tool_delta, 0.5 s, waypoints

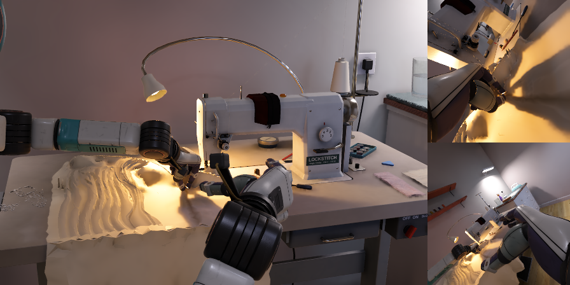R 43 288 771, -43 17 89, 88 -12 45, 93, tips 15 -10 122, 21 103 119, 4 105 123, -13 105 119, -28 101 98. L -71 513 1308, -10 93 35, -66 20 -73, 0, tips 15 -40 121, 21 -53 120, 5 -30 81, -8 -26 74, -18 -28 68. Camera 532, 0 29 96, 100 -1 0

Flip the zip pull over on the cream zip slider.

R501499499500500500500 L497498494519536482501t501492498i500499501m501502501r500500500l502499500
